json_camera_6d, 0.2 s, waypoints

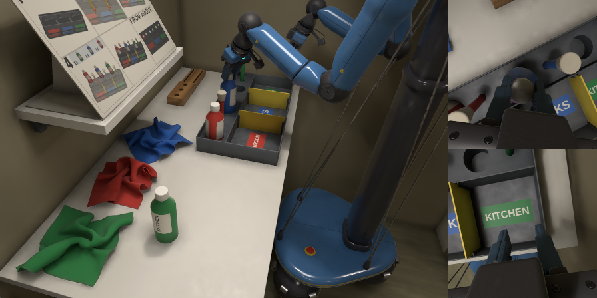R 260 -381 1370, -39 67 64, 25 -59 77, 36. L 18 -266 1186, -27 52 81, 78 -37 50, 30. Base. Camera 704, 3 -79 -62
{"right": {"position": [0.260, -0.381, 1.370], "rotation": [-0.887, -0.458, -0.060, 0.252, -0.588, 0.769], "gripper": 0.036}, "left": {"position": [0.018, -0.266, 1.186], "rotation": [-0.557, -0.771, 0.309, 0.784, -0.365, 0.502], "gripper": 0.030}, "base": [0.000, 0.000, 0.000]}

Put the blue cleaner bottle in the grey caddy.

{"right": {"position": [0.260, -0.381, 1.369], "rotation": [-0.886, -0.459, -0.070, 0.245, -0.590, 0.770], "gripper": 0.036}, "left": {"position": [0.018, -0.263, 1.188], "rotation": [-0.564, -0.768, 0.303, 0.775, -0.366, 0.515], "gripper": 0.000}, "base": [-0.001, 0.000, 0.000]}
